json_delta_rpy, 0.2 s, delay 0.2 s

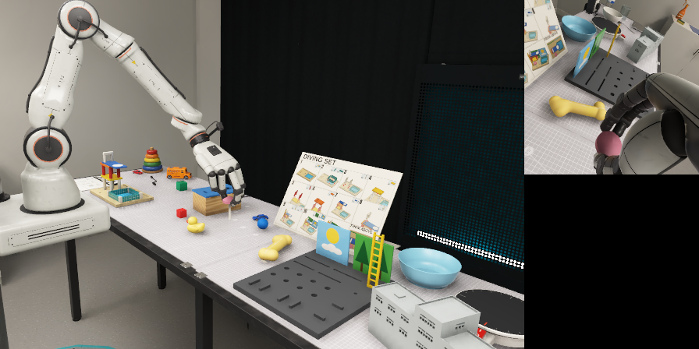R 522 -247 167, 19 -2 -98, -1 -100 2, 35, tips 21 38 176, 34 93 178, 9 96 178, -15 61 80, -31 60 72. Base. Camera -312 -1273 587, 67 70 -25, 73 -68 3

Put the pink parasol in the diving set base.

{"arm": {"position": {"x": -8.0, "y": 49.2, "z": -0.2}, "grip": 0.15}}
